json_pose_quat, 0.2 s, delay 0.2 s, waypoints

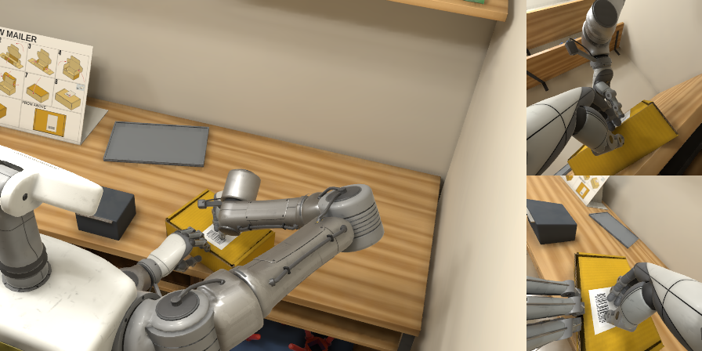R 641 -59 892, -15 -1 -99, 85 52 -13, 15, tips 16 34 134, 25 66 135, 6 65 134, -11 67 131. L 564 -37 877, 71 -24 -66, -63 21 -75, 15, tips 16 -34 134, 24 -66 135, 7 -66 136, -12 -67 131. Base. Camera -418 -504 2111, 71 23 -67, 36 -93 6
{"right": {"position": [0.641, -0.059, 0.892], "rotation": [0.064, -0.491, -0.868, 0.040], "gripper": 0.015, "thumb": [0.016, 0.034, 0.134], "index": [0.025, 0.066, 0.135], "middle": [0.006, 0.065, 0.134], "ring": [-0.011, 0.067, 0.131]}, "left": {"position": [0.564, -0.037, 0.877], "rotation": [0.239, -0.532, 0.741, -0.332], "gripper": 0.015, "thumb": [0.016, -0.034, 0.134], "index": [0.024, -0.066, 0.135], "middle": [0.007, -0.066, 0.136], "ring": [-0.012, -0.067, 0.131]}, "base": [0.000, 0.000, 0.000]}

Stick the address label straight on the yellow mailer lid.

{"right": {"position": [0.640, -0.061, 0.888], "rotation": [0.066, -0.490, -0.868, 0.041], "gripper": 0.020, "index": [0.026, 0.068, 0.135], "middle": [0.007, 0.073, 0.137], "ring": [-0.012, 0.068, 0.131]}, "left": {"position": [0.570, -0.040, 0.847], "rotation": [0.238, -0.533, 0.742, -0.330], "gripper": 0.009, "thumb": [0.015, -0.033, 0.134], "index": [0.025, -0.066, 0.135], "middle": [0.006, -0.057, 0.131], "ring": [-0.011, -0.067, 0.131]}, "base": [0.000, 0.000, 0.001]}
